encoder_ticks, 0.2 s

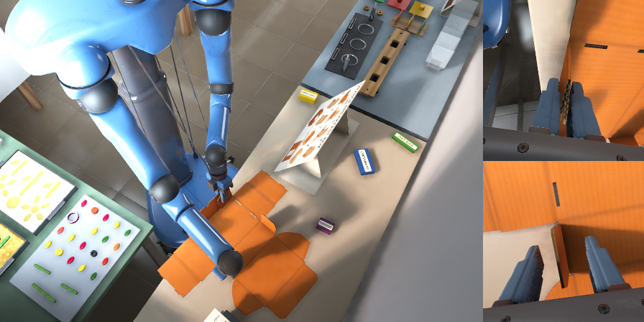R joints -1 30 57 1 -103 -3, 554 -207 60, -26 2 -97, -6 100 3, 50. L joints -45 -10 108 -4 -82 -42, 344 -29 51, 25 -16 -95, 97 7 24, 14. Torso joints 714. Base. Camera 897 -392 1507, -37 32 -87, 68 73 -2
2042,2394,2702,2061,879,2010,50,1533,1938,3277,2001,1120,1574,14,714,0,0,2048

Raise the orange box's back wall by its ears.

2047,2459,2535,2067,932,2002,50,1534,1940,3272,2004,1120,1569,0,714,0,0,2048
